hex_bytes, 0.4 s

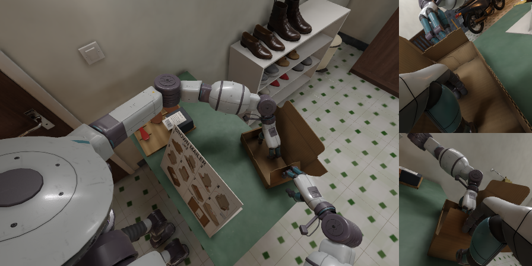R 318 831 222, -16 91 38, -7 -40 91, 40, tips 21 27 153, 30 87 154, 5 89 154. L 277 912 425, 1 100 0, -42 0 91, 69, tips 21 -13 154, 30 -102 155, 6 -102 155. Base. Camera 1735, -6 86 51, 100 7 0

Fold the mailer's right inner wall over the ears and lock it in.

7EE7E291F76C779622F9A8139327B67FD72D7D68077797E1800800800800800800709800800800800800800800800800800800800
